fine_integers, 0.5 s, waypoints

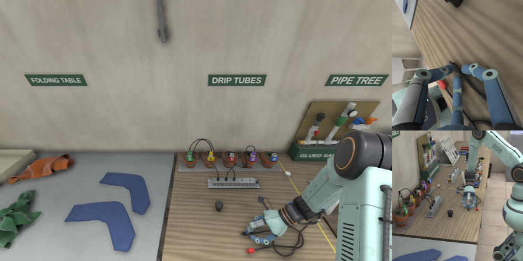R 316 -26 838, -7 71 -70, 6 -69 -72, 20, tips 0 -18 146, 16 8 146, -15 8 147. Base. Camera 60 210 1550, 82 0 -58, 0 -100 0
31573,-2576,83839,-23401,-1039,488,1958,0,-1815,14616,1584,825,14626,-1540,803,14657,0,0,0

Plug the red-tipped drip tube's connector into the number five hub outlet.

31577,-2548,83797,-23399,-1038,487,282,0,-3316,14616,-77,-43,14145,-444,303,14366,9,-1,0
